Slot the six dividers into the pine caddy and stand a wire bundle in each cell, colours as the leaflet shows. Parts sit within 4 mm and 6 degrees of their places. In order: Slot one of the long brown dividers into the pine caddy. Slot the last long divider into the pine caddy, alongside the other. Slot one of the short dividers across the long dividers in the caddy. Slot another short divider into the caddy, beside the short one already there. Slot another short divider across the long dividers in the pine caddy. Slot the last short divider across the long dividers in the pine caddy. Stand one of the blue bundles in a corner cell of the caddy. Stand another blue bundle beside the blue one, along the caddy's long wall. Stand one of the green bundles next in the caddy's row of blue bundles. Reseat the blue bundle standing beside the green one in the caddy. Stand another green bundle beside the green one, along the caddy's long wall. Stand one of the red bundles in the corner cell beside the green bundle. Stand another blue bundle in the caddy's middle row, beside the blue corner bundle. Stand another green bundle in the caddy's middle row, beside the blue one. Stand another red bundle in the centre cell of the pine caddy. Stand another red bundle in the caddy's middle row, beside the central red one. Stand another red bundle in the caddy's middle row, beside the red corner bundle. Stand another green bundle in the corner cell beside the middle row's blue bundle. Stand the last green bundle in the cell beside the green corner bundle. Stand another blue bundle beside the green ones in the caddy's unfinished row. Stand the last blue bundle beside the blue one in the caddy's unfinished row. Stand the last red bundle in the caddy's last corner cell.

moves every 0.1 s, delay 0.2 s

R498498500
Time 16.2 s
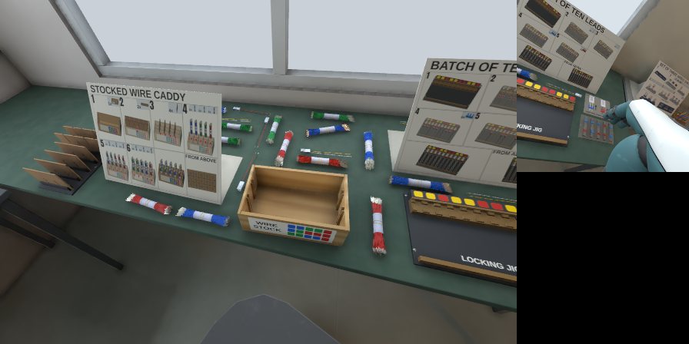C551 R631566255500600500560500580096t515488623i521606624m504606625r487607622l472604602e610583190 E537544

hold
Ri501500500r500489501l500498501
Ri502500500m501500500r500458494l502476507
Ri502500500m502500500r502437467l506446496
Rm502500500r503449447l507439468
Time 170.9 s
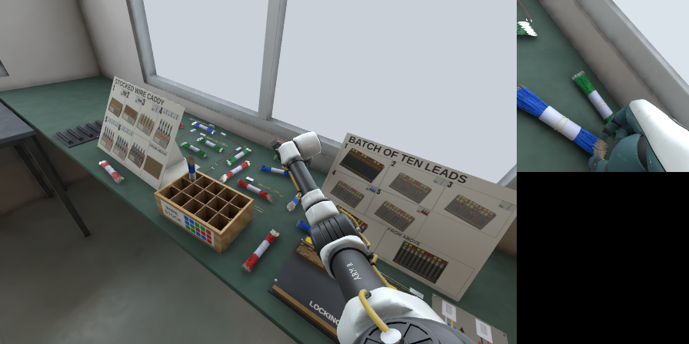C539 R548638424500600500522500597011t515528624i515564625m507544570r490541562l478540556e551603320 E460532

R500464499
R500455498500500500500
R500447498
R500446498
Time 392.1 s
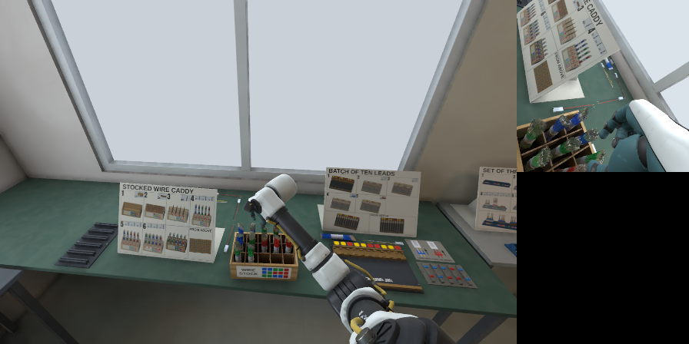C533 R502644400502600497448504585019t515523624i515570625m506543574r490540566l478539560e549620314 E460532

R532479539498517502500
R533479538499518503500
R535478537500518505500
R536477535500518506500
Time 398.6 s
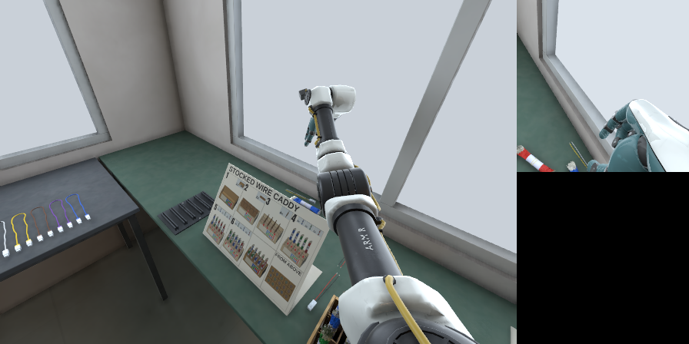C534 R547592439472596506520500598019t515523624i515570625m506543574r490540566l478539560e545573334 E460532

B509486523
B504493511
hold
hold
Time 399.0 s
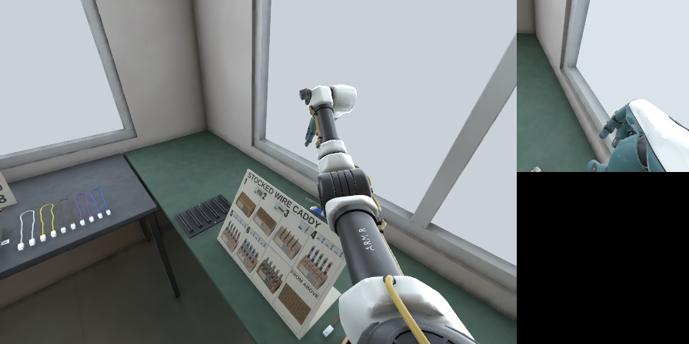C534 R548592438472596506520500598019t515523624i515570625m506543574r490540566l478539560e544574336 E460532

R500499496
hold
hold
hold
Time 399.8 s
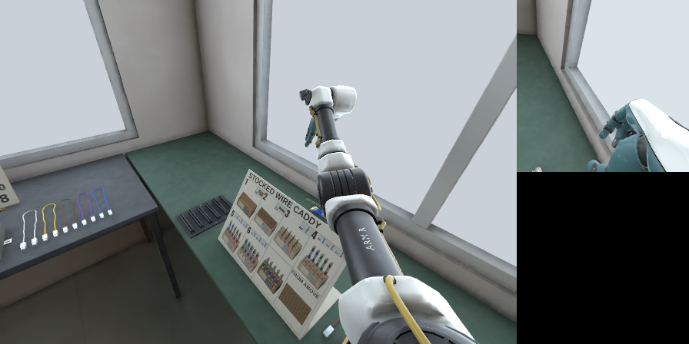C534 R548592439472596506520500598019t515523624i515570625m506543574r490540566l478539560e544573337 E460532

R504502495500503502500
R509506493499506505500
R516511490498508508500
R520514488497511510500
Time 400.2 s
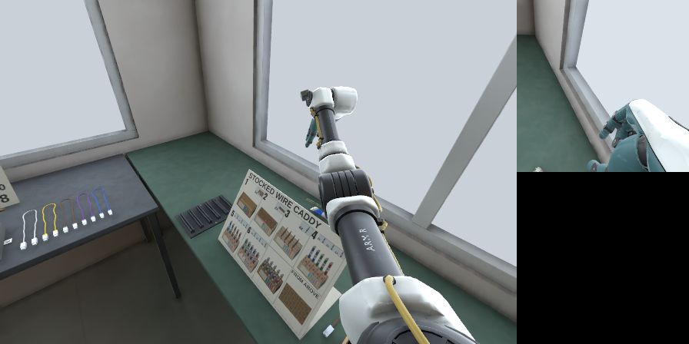C534 R550594438468595507525502597019t515523624i515570625m506543574r490540566l478539560e546576337 E460532

R523518486495513511500
R524521484494515510500
R524526482494517508500
R523531481495518505500
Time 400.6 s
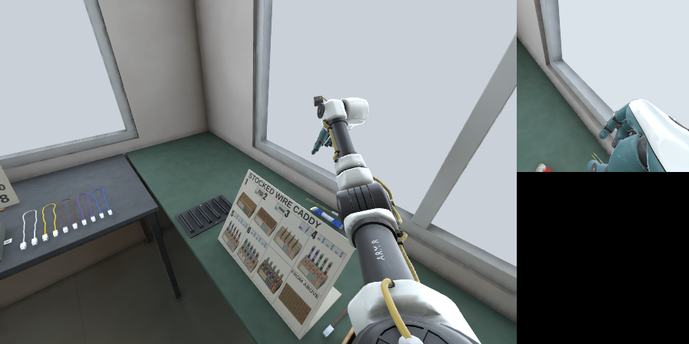C534 R558601434458590507540511591019t515523624i515570625m506543574r490540566l478539560e559582332 E460532

R521537482496518501500
R518544483497517497500
R515550485500516494500
R514551486503514493500
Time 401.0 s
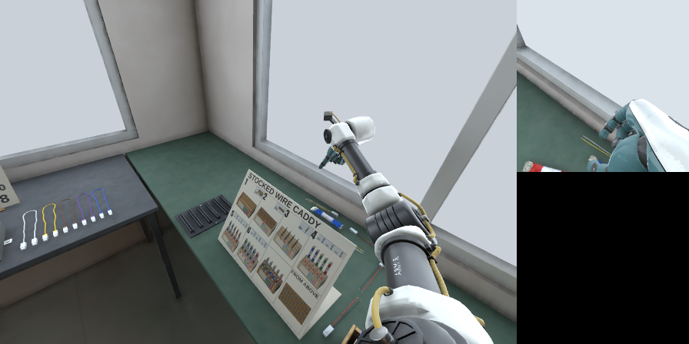C534 R567619428460590514563517576019t515523624i515570625m506543574r490540566l478539560e573588322 E460532

R514552485506512493500
R515551484509510495500
R516551483511507497500
R516547483512504500500
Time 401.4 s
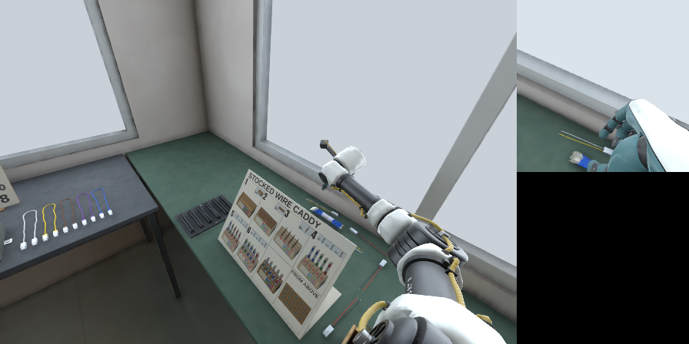C534 R574641423471591529576504565019t515523624i515570625m506543574r490540566l478539560e583594312 E460532

R514540484511502504500
R512532486510501507500
R508521489508500507500
R505515491506500507500
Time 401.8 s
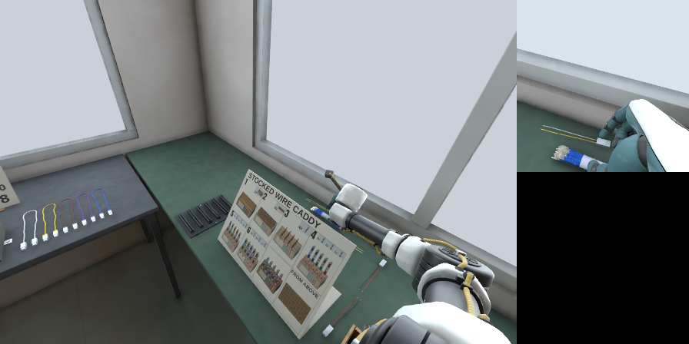C534 R579657418467584542577499564019t515523624i515570625m506543574r490540566l478539560e588598304 E460532

R502507494
hold
hold
hold
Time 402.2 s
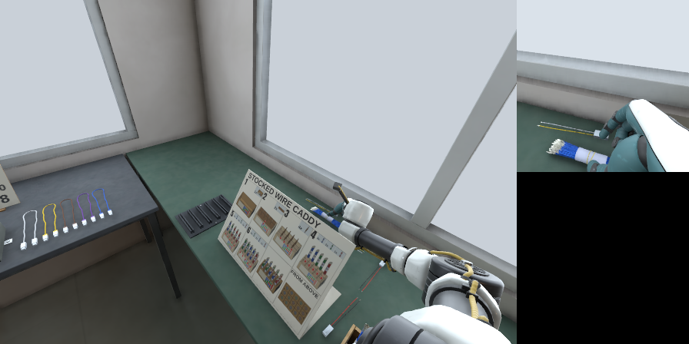C534 R580660416463581545577500564019t515523624i515570625m506543574r490540566l478539560e590599301 E460532

hold
hold
R499498500
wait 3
R498504501
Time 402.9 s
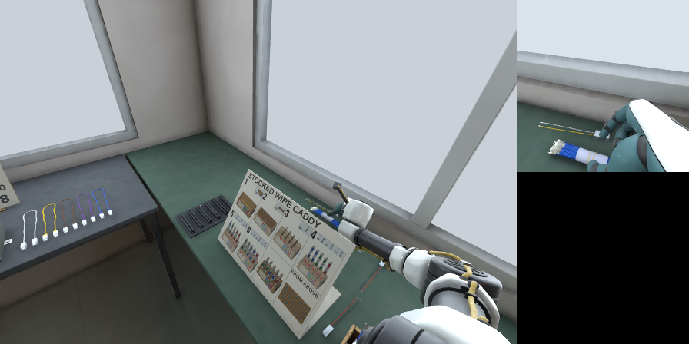C534 R580660417463581545577500564019t515523624i515570625m506543574r490540566l478539560e589600301 E460532

R497512503500499500500
R494518504
R493521505
R493518505
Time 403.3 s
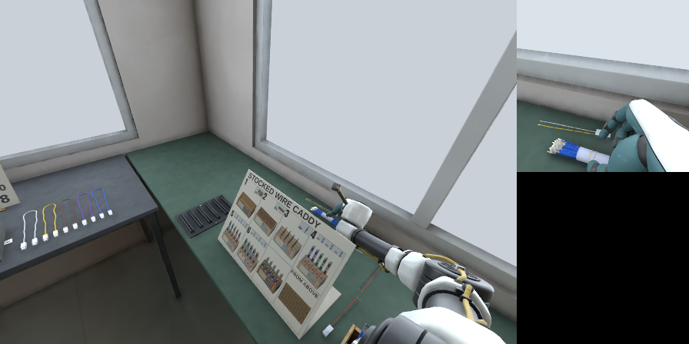C534 R579664418462581545577500564019t515523624i515570625m506543574r490540566l478539560e584606302 E460532

R495514503
R497506501
hold
hold
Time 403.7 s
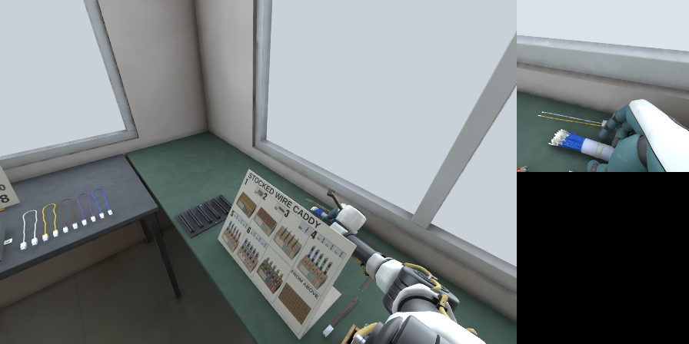C534 R577671420462581545576500564019t515523624i515570625m506543574r490540566l479539560e576612303 E460532

hold
Rt500505500i500496500
hold
hold
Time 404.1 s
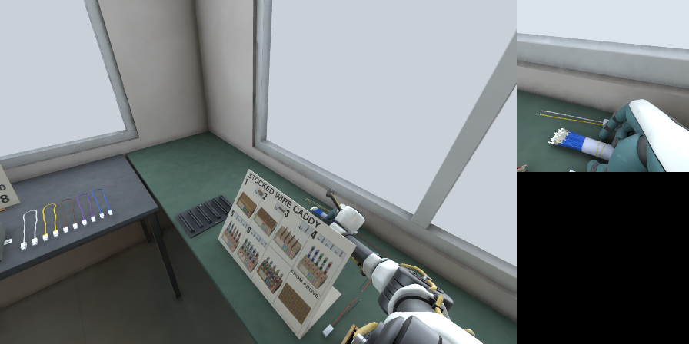C534 R577671420462581545576500564016t515525624i515569625m506543574r490540566l479539560e576612304 E460532

Rt500504500i500496500
Rt500504500i500496500
Ri500496500
Rt500504500i500496500
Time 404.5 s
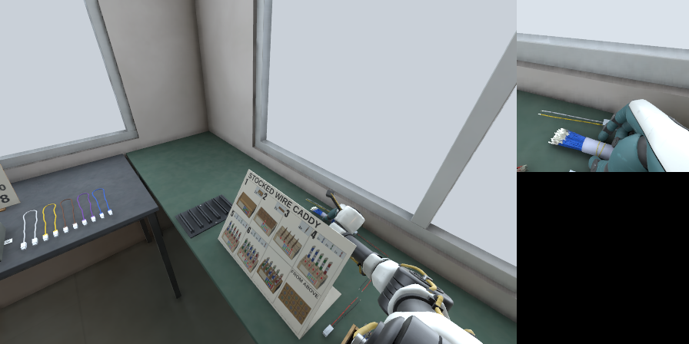C534 R577671420463581545576500564009t515530624i515564625m506543574r490540566l479539560e576612304 E460532

Rt500504500i500496500
Rt500499500i500496500
Rt501505498i501494498r500500499l500500499
Rt501513496i502488496m500500497r500500497l500500498
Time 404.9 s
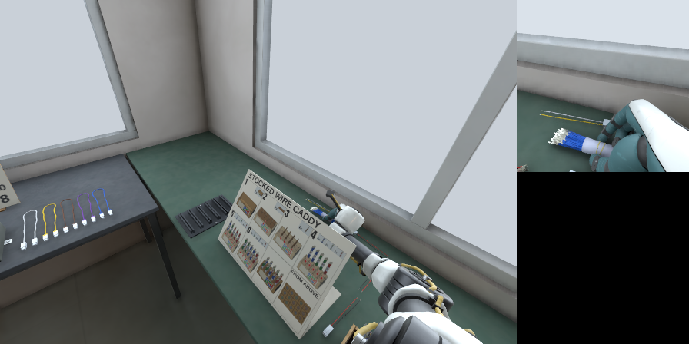C534 R577671420462581545576500564006t515531625i515562626m506543574r490540566l479539560e576612304 E460532

Rt502520494i503484494l501500497
Rt502519494m500500497r500500497l501501497
Rt501516495i502486495m500500497r500500497
Rt501517494i502484494m500500497r500500497l500500498
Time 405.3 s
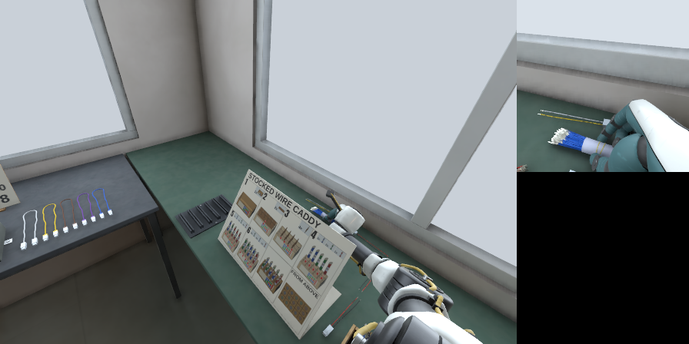C534 R577671420462581545577500564004t515532624i516560625m506543571r490540562l479540556e576612303 E460532

Rt501515495i502486495m500500497r500500497l500500498
Rt501513496i502489496m500500497l500500498
R500497498m500500497r500501497l500501498
R502489496m500500497l500501498
R505478493m500500497l500501498
R507468491t500508498i501493498r500501498
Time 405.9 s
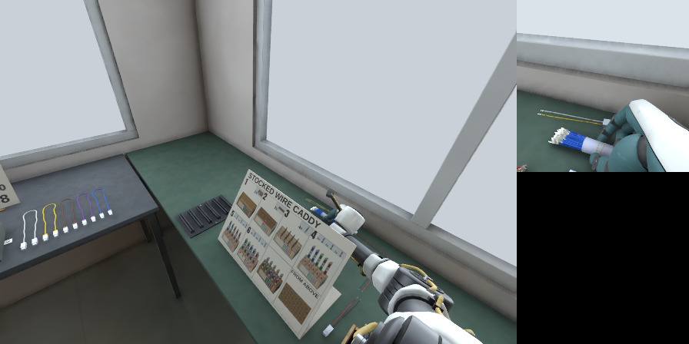C534 R577671420462581545577500564005t515532624i516561625m507544566r490540558l479540553e578612303 E460532

R506464492499501499500i501492498m500501498l500501499
R499462500495503498500t501510497i502490497r499501499
R492462508490506498500t502513496i502488496m500501499r499502499
R486456514487506500500t502514495i502486495
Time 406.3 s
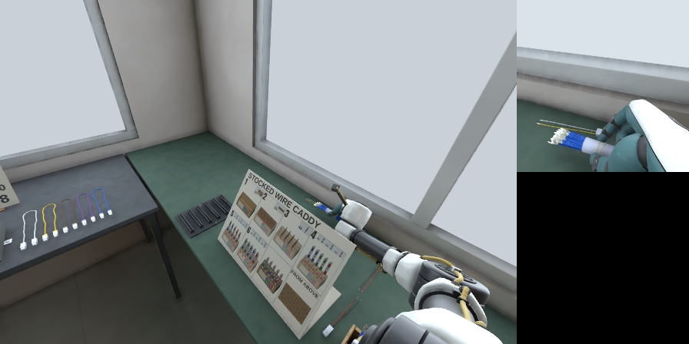C534 R580659418464582545578500563005t515532624i516561625m507544563r490542556l478542551e589598303 E460532

R483450515486505503500t502516495i502484495
R482446513487502507500t502518494i503483494
R481447509489500510500t502517494
R480447506491496512500
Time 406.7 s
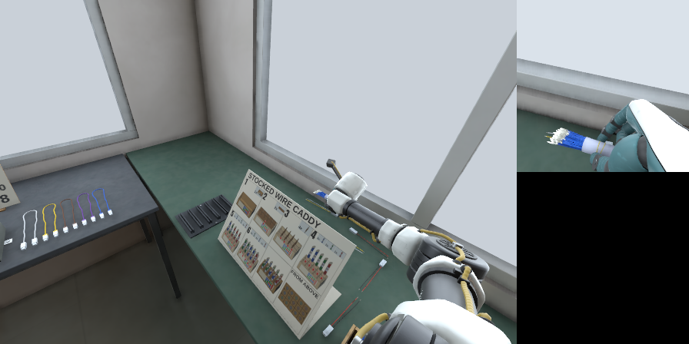C534 R575642423465588533582512556005t515533624i516561625m507545563r490543556l478542551e583593312 E460532

R477448504492493513500
R474450503493491514500
R469452502495489513500
R463457502497486510500
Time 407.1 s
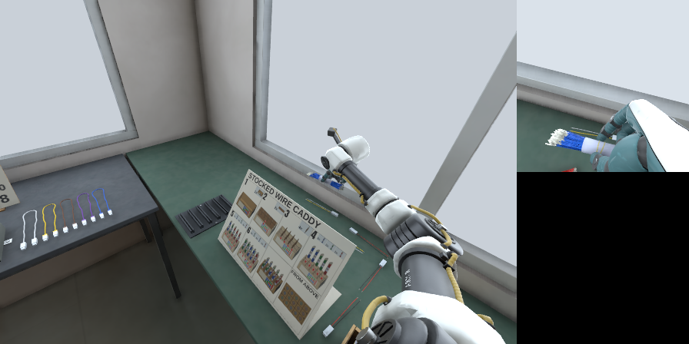C534 R564619426446582517572536559004t515533624i517561625m507545563r490543556l478542551e574588322 E460532

R457463502499484507500
R450469502500484504500
R448474501501484499500
R445478500502484496500
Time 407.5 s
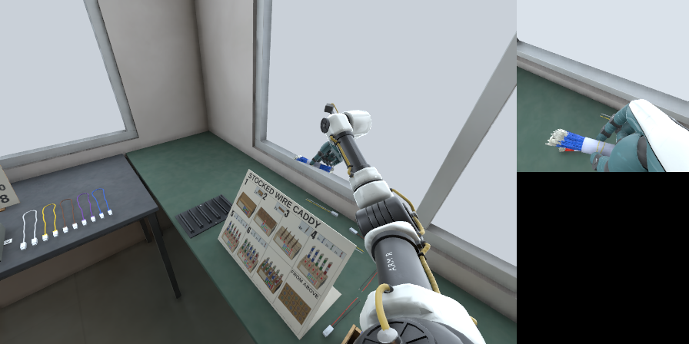C534 R549605427435576504556544570004t515533624i517561625m507545563r490543556l478542551e560585330 E460532

R445480499502484493500
R445482498502484491500
R445482497503485490500
R449484495503487490500
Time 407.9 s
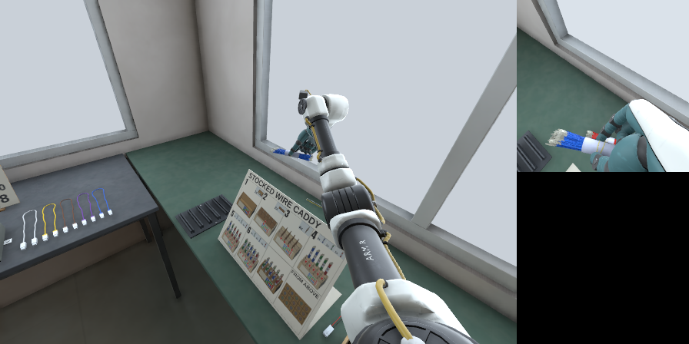C534 R528597427441580491542540582004t515533624i517561625m507545563r490543556l478542551e540581336 E460532

R457486494503489490500t503517495i501482493
R466489494502491492500
R475491495502493494500
R486494496501496496500
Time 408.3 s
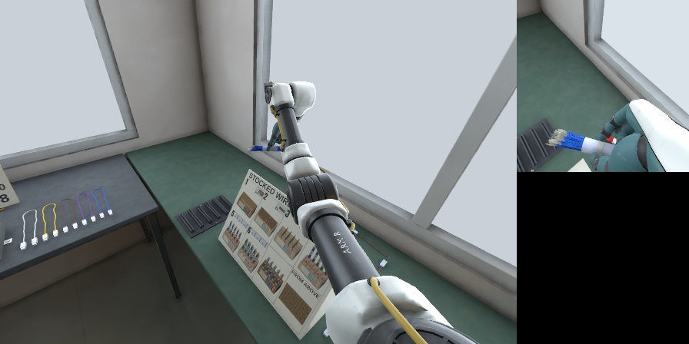C534 R507591426457589484530531590005t516533624i515561625m507545563r490543556l478542551e524576338 E460532

hold
hold
hold
R500498498
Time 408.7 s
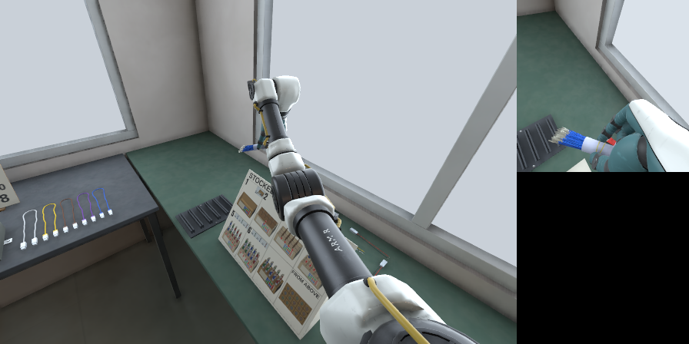C534 R504590425461590483528529591005t516533624i515561625m507545563r490543556l478542551e521575337 E460532

hold
B497500499
B491501498
B483502496
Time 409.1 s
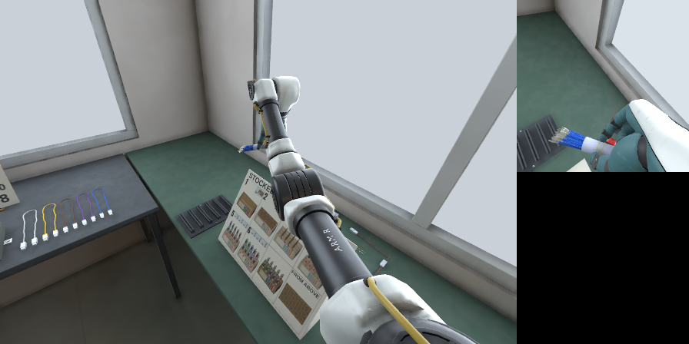C534 R504591425461590483528529591005t516533624i515561625m507545563r490543556l478542551e521575337 E460532

B476503494
B469503492
Rt501512496i502488496 B462504491
Rt501507498i501493498 B456505490
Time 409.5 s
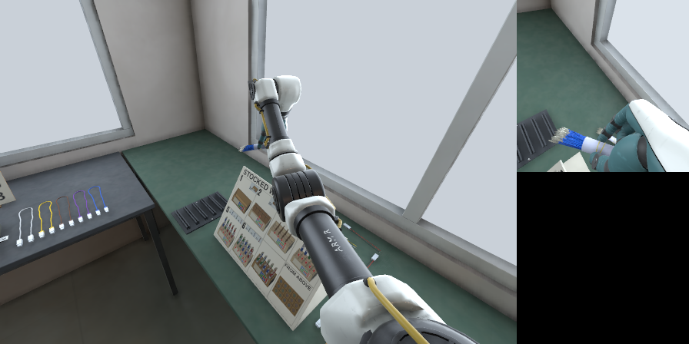C534 R505590425461590483528529591005t516533624i515561625m507545563r490543556l478542551e520575339 E460532

B451506488
B446506486
Rt500507498 B442507486
B438508485
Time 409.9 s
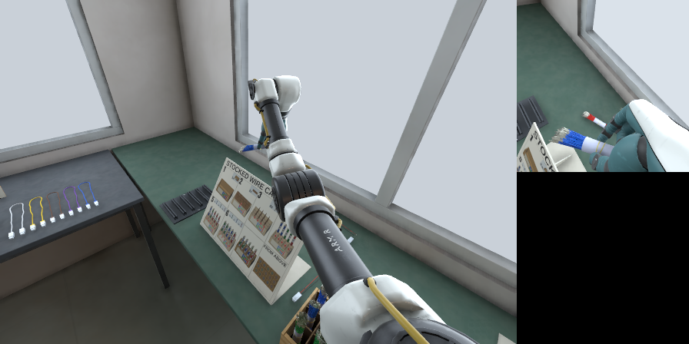C534 R504591425461590483528529591005t516533624i515561625m507545563r490543556l478542551e521575337 E460532

B434508484
B432508483
B430509483
B428509482
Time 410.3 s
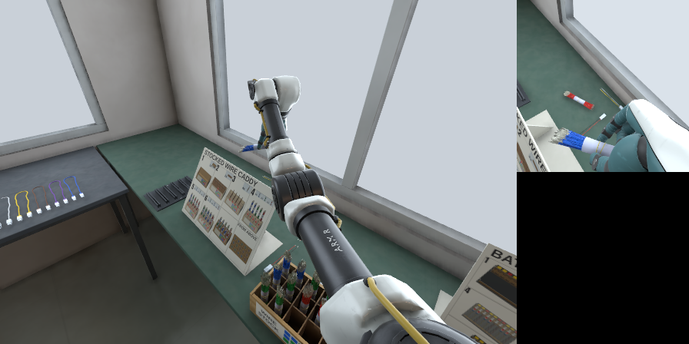C534 R504590425460590483528529591006t515532624i515561625m507545563r490543556l478542551e521575337 E460532

B427509482
R500497497501500500500 B428509482
B429508483
B432508483
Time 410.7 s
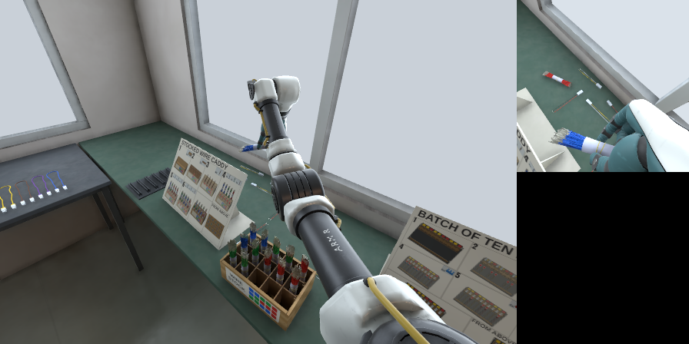C534 R504590425460590484528529592006t515532624i515561625m507545563r490543556l478542551e517575341 E460532

B433508484
R500498498 B438508485
B441507486
B446506486
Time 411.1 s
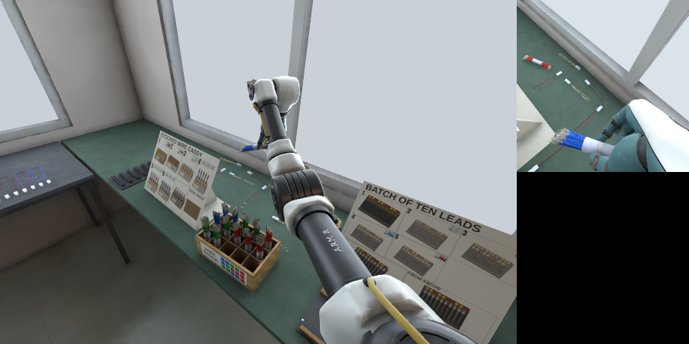C534 R503590425460590484528529592006t515532624i515561625m507545563r490543556l478542551e520575338 E460532

B451506488
B458505490
B463504491
B469504492
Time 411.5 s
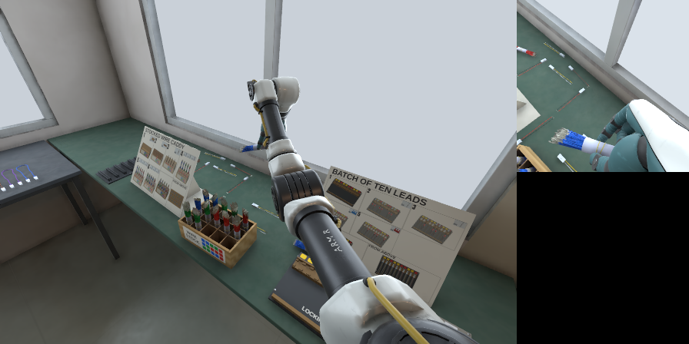C534 R504590426460590484528529592006t515532624i515561625m507545563r490543556l478542551e520575338 E460532

B476503494
B483502496
B490501498
hold
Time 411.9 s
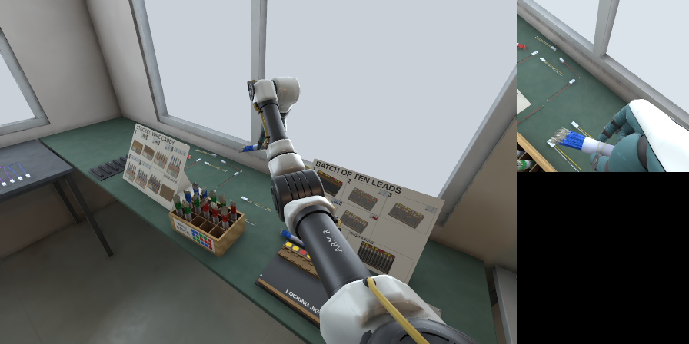C534 R504590426460590484528528592006t515532624i515561625m507545563r490543556l478542551e520575338 E460532

hold
hold
hold
hold
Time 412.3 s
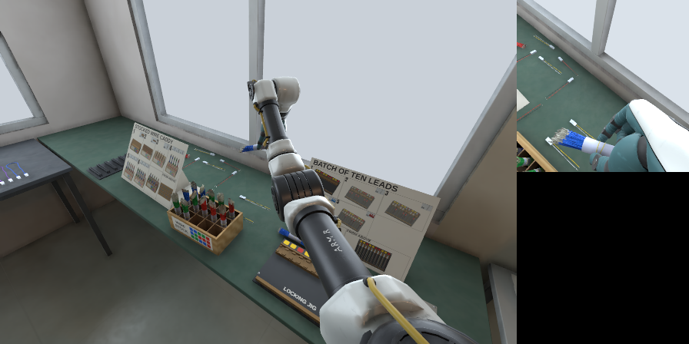C534 R504591425461590484528529592006t515532624i515561625m507545563r490543556l478542551e521575337 E460532

hold
hold
hold
hold
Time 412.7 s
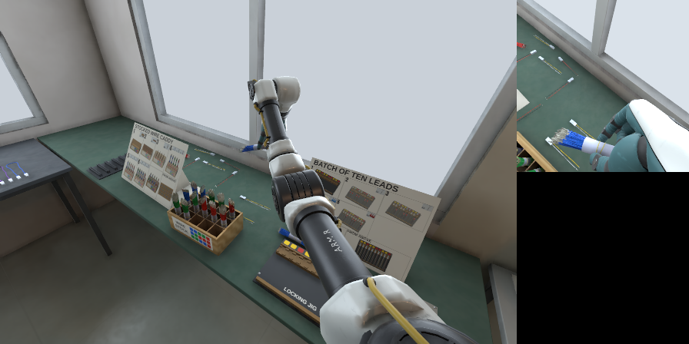C534 R504591425460590484528529592006t515532624i515561625m507545563r490543556l478542551e521576338 E460532

hold
R500504495500496501500
R499511492499492501500
R499518490498488501500
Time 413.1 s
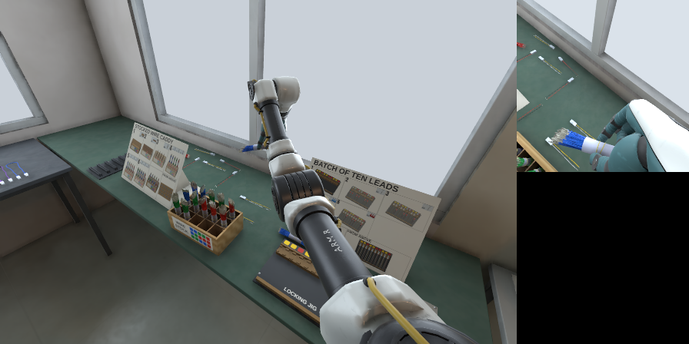C534 R504591425460590483526529592006t515532624i515561625m507545563r490543556l478542551e521576337 E460532

R498522488498485502500
R498526486498483503500
R498528484498481503500
R498528483498481503500t499507498i501491497
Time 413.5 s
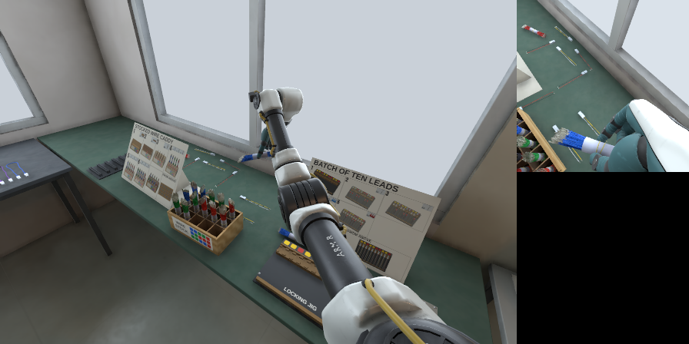C534 R503603420463588471503532595006t515532624i515561625m507545563r490543556l478542551e526583336 E460532

R498528482499481504500t500509498i502490497
R498529481499481505500t500507498i502492497
R498529480500481505500t501509497i502490497
R498530479500481505500t501511496i501489496
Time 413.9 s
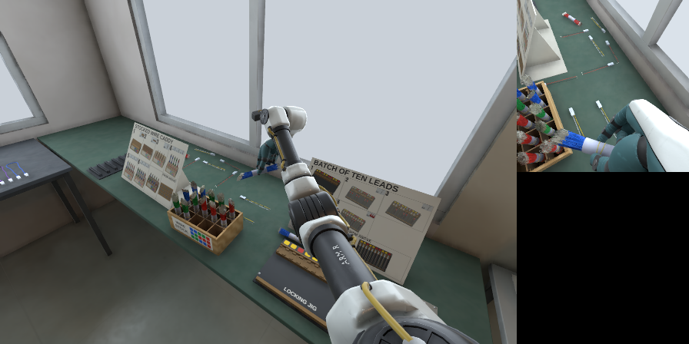C534 R502614413467586461479533592006t515532624i516561625m507545563r490543556l478542551e533590334 E460532

R498531478501481505500t501508498i501493498
R498533477501481507500t501509497i501491497
R497534475501482508500t501507498i501492498
R497535473502483508500t501509498
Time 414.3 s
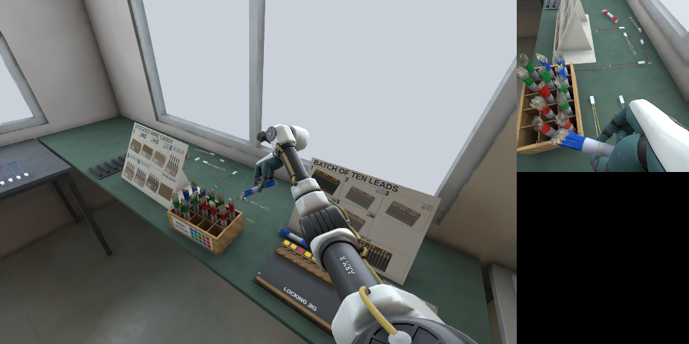C534 R501627405473584454452530583006t515532624i516561625m507545563r490543556l478542551e540598330 E460532

R497536472503483509500t501508498
R497537471503484511500t501509498i501490497
R497539469504485512500t501511497i502488496
R497536470504488512500t502513496i503486495
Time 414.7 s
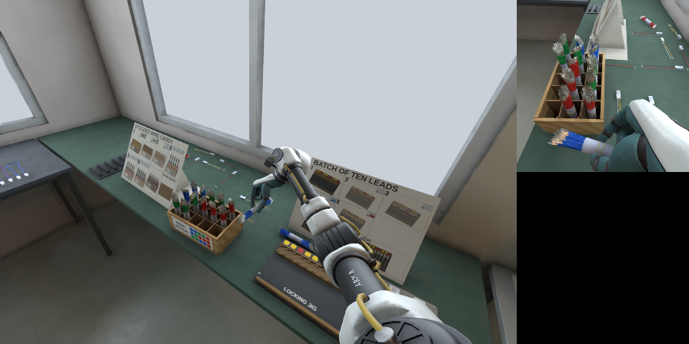C534 R500643394474583450430520569006t515532624i515561625m507545563r490543556l478542551e548606324 E460532

R497532473504491511500t502515495i503485494
R498526479504494509500t502517495i502484494
R499520484504496508500t502511497i501489497
R499510490t501507498i500493498
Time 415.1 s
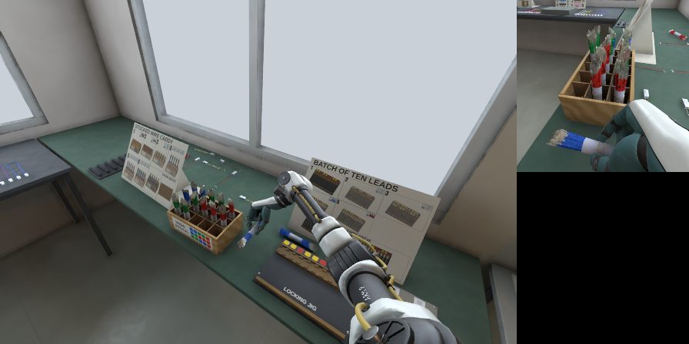C534 R499658383468581451419503559005t515532624i516560625m507545563r490543556l478542551e555612317 E460532

Ri501493498
hold
hold
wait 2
R501498498
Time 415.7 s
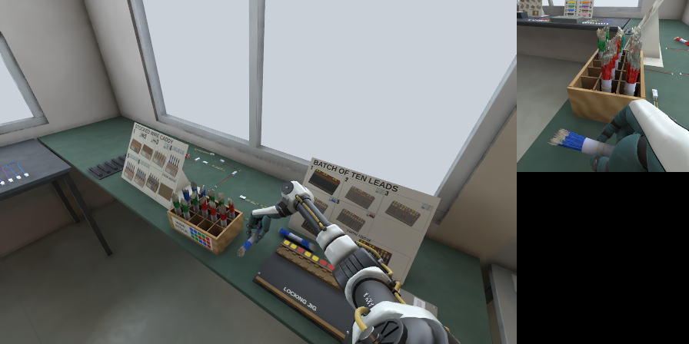C534 R498660382466581452419500558006t515532624i515561625m507545563r490543556l478542551e557613315 E460532

hold
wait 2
R498506496
R496514494
R494520492
